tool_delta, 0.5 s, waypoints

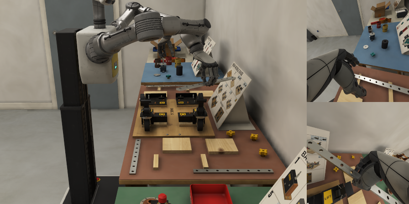R 245 415 1475, -3 100 1, 67 3 -74, 20, tips 16 33 134, 24 69 135, 6 69 135, -12 68 131. L 97 436 2259, 28 96 3, 60 -15 -79, 82, tips 11 -2 134, 25 -100 135, 7 -100 135, -12 -100 131. Base. Camera 1508, -1 33 95, 100 2 0

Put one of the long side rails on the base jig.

R584401499499501460485t498524492i498487496m501494498r500495498 L500500500500500499499t500500500i500500500m500499500r500500500 B500500500
